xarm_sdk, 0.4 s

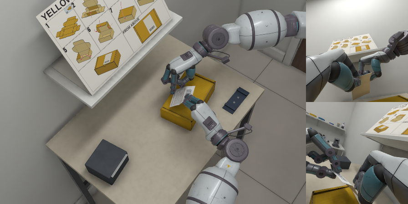R 833 56 144, -1 49 -87, 45 78 43, 0, tips 30 53 100, 26 59 153, 8 54 93. L 749 65 168, 86 -30 -42, -49 -22 -84, 0, tips 21 -52 152, 25 -67 154, 9 -56 78. Base. Camera 323 661 1338, 38 -37 -85, -75 -66 -5
right.set_servo_cartesian([833.3, 55.7, 144.0, 153.6, -13.1, 156.7])
right.set_gripper_position(0)
right.move_thumb(29.6, 53.4, 100.4)
right.move_index(25.9, 59.0, 153.4)
right.move_middle(8.5, 54.1, 93.0)
left.set_servo_cartesian([749.4, 65.3, 167.7, -116.3, -19.7, -100.0])
left.set_gripper_position(0)
left.move_thumb(21.4, -51.8, 152.0)
left.move_index(24.8, -67.2, 154.0)
left.move_middle(8.9, -56.0, 78.5)
base.move(0.0, 0.0, 0.0)

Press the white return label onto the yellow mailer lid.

right.set_servo_cartesian([847.2, 24.9, 131.7, 153.2, -11.3, 158.3])
right.move_thumb(29.7, 54.7, 99.9)
right.move_index(25.6, 60.0, 153.6)
right.move_middle(8.5, 54.0, 92.8)
left.set_servo_cartesian([755.6, -18.9, 166.3, -114.8, -24.5, -98.5])
left.move_thumb(24.2, -60.6, 149.2)
left.move_index(25.8, -59.0, 151.0)
left.move_middle(8.9, -56.0, 78.4)
